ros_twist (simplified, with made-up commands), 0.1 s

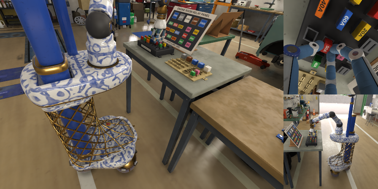R 523 152 926, -1 0 -100, 100 1 -1, 7, tips 0 -23 145, 5 3 145, -5 3 146. Base. Camera -129 -655 1254, 44 64 -63, 85 -52 7

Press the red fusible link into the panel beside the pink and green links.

twist: {linear: {x: 0.004, y: 0.002, z: 0.005}, angular: {x: 0.00, y: 0.00, z: 0.00}}
gripper: {position: 0.006}
thumb: {thumb_x: 0.000, thumb_y: -0.084, thumb_z: 0.048}
index: {index_x: 0.102, index_y: 0.059, index_z: 0.097}
middle: {middle_x: -0.101, middle_y: 0.054, middle_z: 0.102}
cmd_vel: {linear: {x: 0.000, y: 0.000}, angular: {z: 0.00}}
